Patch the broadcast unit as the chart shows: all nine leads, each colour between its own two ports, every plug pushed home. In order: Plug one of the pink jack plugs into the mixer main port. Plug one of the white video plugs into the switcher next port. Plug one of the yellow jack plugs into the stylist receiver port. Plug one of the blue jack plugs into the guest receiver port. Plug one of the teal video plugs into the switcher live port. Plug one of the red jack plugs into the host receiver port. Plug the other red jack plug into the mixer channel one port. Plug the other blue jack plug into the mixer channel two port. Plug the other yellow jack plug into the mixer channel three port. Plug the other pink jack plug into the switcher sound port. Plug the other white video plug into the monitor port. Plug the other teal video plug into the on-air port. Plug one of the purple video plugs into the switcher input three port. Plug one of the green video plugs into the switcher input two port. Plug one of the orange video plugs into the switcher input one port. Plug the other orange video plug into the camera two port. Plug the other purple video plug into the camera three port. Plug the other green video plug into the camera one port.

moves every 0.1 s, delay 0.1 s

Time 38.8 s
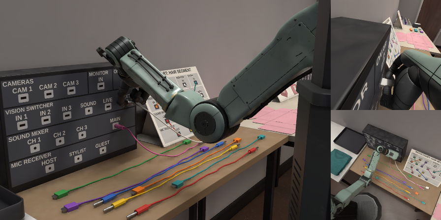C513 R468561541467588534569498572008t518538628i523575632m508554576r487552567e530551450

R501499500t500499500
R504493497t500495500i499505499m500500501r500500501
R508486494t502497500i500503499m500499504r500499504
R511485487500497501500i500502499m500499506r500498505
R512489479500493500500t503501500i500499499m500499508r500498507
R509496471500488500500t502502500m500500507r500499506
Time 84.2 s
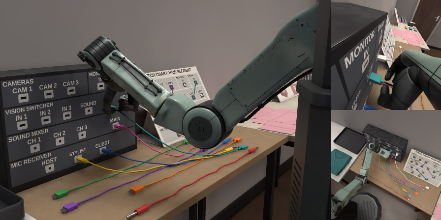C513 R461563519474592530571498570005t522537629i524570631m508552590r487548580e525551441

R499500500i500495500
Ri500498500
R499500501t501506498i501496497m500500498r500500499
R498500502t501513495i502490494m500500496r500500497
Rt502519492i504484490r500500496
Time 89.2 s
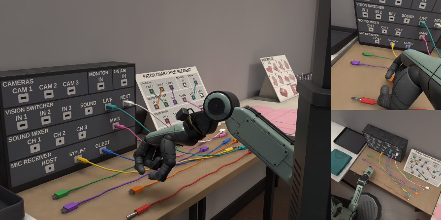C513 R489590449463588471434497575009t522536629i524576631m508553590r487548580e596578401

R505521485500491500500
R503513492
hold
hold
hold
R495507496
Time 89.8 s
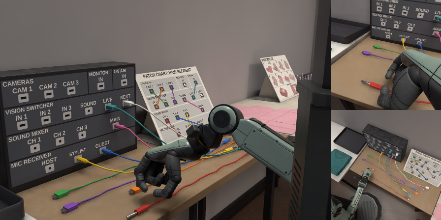C513 R491597443466588467426496567009t522536629i524576631m508553590r487548580e601577397

R490514491
R491515491
R494513494
R497513497
R499512499t500502500i500498500
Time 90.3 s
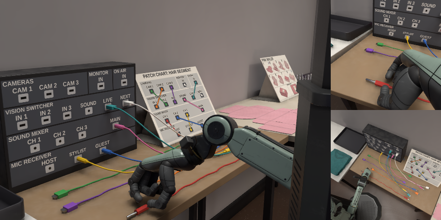C513 R487604439466588467426497567009t522536629i524576631m508553590r487548580e602577397

R500508500t500505500i500495500
R500504500i500495500
Ri500495500
Ri501495500
Ri501494500
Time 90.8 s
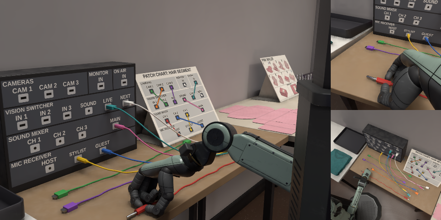C513 R487606439466588467426496567002t523541628i524571631m508553590r487548580e603577397

Rt499498499i501498498m500500499
Rt500504498i501495496m500500497r500500497
Rt500509496i502491494m500499496r500500496
R501501500t500510496m500500496
Rt500511496i501489495m500500496r500500497
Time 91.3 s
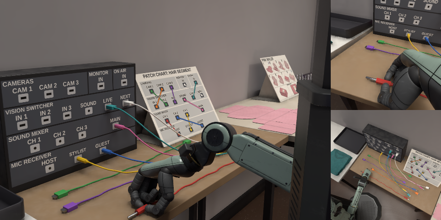C513 R487607439466588467426497567000t524541627i525568630m508553587r487549577e603577397

Rt500511496i501489495m500500496r500500497
Rm500500496r500500497
R500500500m500500496r500501497
R500491500m500500496r500501497
R498481502500502500500
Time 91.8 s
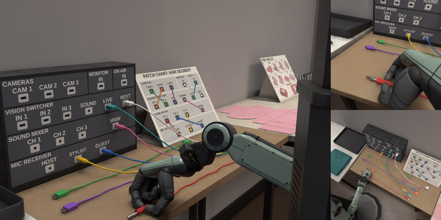C513 R487606439466588467426497567000t523541628i525567630m508553580r487549572e603577397

R490477506499507500500t501508497i502493497m500501497r500501497
R483480510499512499500t500506497i501494497r500501497
R478486513499516499500t501508496i502493496m500501498
R477492513499517499500t501509496i501491496r500502499
R478495512500517499500t501510495i501490495
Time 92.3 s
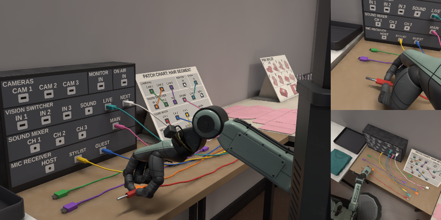C513 R480597444462588472439498579000t523541628i525568631m508554576r487551568e596579403

R478496512500517500500t501512494i501489494
R478497511500517500500i502489494
R479498511500518499500t502513494i503488494
R479498511500518500500
R480498510500517500500
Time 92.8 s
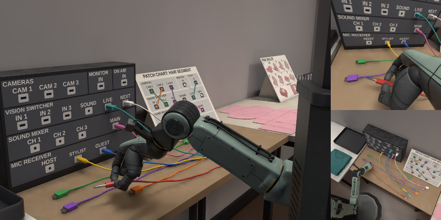C513 R467595451455588485468500595000t523541628i525567631m508554576r487552568e582579409

R480499510500517500500
R480499510500517500500
R480499509500518500500
R481500509500518500500
R481500509500517500500
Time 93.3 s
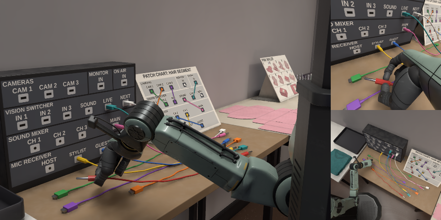C513 R455594458452588503506500600000t523541629i528567631m508554576r487552568e561576412

R481501509500517500500
R481501508500517500500
R481501508500517500500
R480502509500517500500
R480503510500517500500t503514493
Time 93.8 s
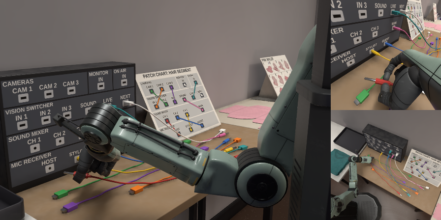C513 R444595463455588518538501592000t523541629i528567631m508554576r487552568e541568413

R479504511500517500500
R478505512500516500500
R478505513500512500500
R481505513500507500500
R489503508500503500500
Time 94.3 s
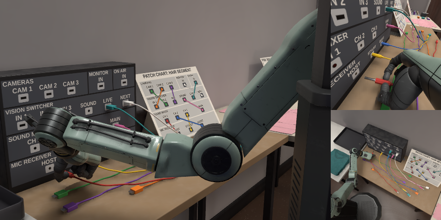C513 R433598470462587530562500579000t524541629i528567631m508554576r487552568e524558415

R497500503500501500500
Rt503512494i499488493
Rt502508496i498492496r500500499
Rt501506497i498494497
hold
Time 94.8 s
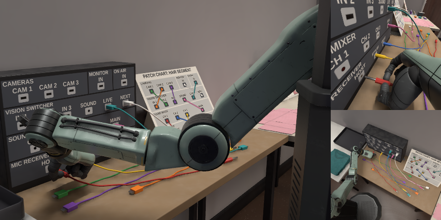C513 R430598472463588531564500577000t525541628i527567631m508554576r487552567e520554417

Ri500494497
hold
R498499501499500498500
R496498502497500496500
R495498502497500497500
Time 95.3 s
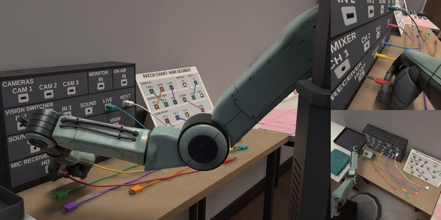C513 R430598472465589530564500577000t524541628i524567632m508554576r487552567e518552417

R496499502
R497500503499500499500
R497499503
R496499503
R495500503
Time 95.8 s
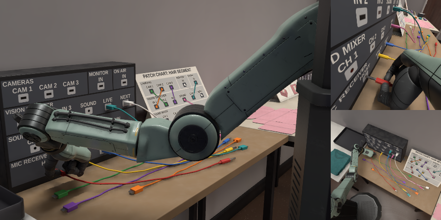C513 R428598474467590527564500577000t524541628i524567632m508554576r487552567e514549419

R497500503
R499499501
hold
hold
R498500502
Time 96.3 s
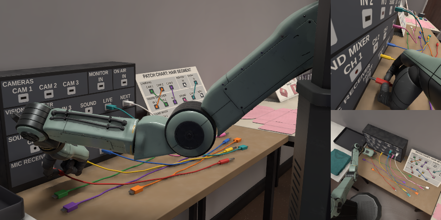C513 R426598475467590527564500577000t524541628i524567632m508554576r487552567e514548419

R495500505t501509496i502492495r500499501
R494500506t501510496i502491495
R494500505t501507497i501493496
R495499503t501502499i500498499r500501499
Rt501499500i500500501r500501499
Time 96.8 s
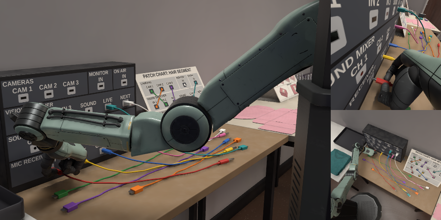C513 R424598477467590528564500577000t523541628i524568631m508554576r487551568e511545420

Rt501499500i500501500
Rt500499500
R500501501t500499500i500501499
Rt500496500i500503500
Rt500493501i499508499m500499504r500498504
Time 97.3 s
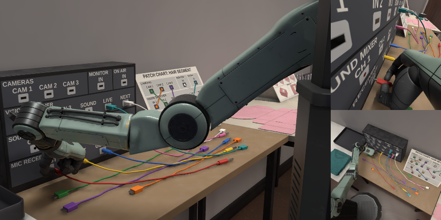C513 R424598477467590528564500577003t524540628i524569631m508554576r487552567e511544420

Rt499494500i499507499m500499507r500498506
Rt498499500i499503499m500500507r500499506
Rt499502500m500500507r500499507
Rt499503500m500500507r500499506
R501500499r500498505
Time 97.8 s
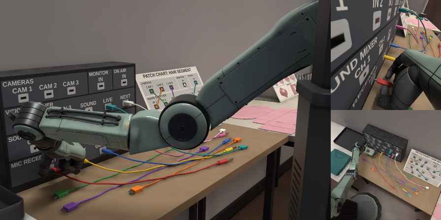C513 R424598477467590527564500577010t523535629i524576630m508553585r487550575e511544420

R503501497r500499503
R506501495m500500501
R509502493
R510503491i500499500
R509503492t500504500i501495500
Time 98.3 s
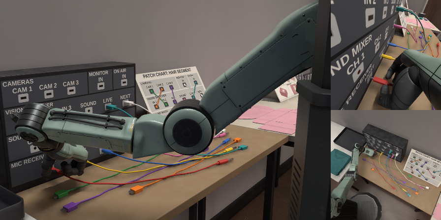C513 R426598475467590527564500577008t522537628i524576630m508553589r487548579e513547419

R505501495
Ri501495500
Ri500495500
R499500501t500502500i500495500
Rt500503500i500495500
